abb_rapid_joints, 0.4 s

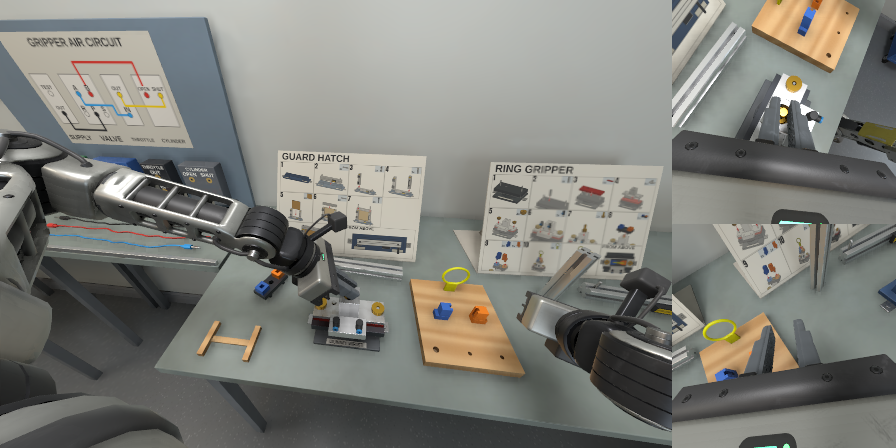R joints 79 59 -102 135 16 -81 -84, 462 -217 145, 81 -11 -58, -13 -99 0, 24. L joints 99 62 -118 133 -115 34 22, 377 109 129, 33 -56 -76, -86 -51 0, 11. Torso joints 408. Base. Head 22 38. Camera 120 33 494, 73 30 -61, 38 -92 0
T_ROB_R: MoveAbsJ [79.1,58.7,-101.5,134.5,15.8,-80.6,-83.8], vmax, fine, tool0;
T_ROB_R: g_MoveTo 24.4;
T_ROB_L: MoveAbsJ [98.9,62.5,-117.8,133.4,-115.4,33.9,21.5], vmax, fine, tool0;
T_ROB_L: g_MoveTo 10.7;
Set_torso [408.1];
Set_base [0.0,0.0,0.0];
Set_head [22.5,37.7];

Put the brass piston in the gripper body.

T_ROB_L: MoveAbsJ [98.9,62.4,-117.9,133.3,-115.3,34.3,21.5], vmax, fine, tool0;
T_ROB_L: g_MoveTo 50.7;
Set_base [0.1,0.1,0.0];
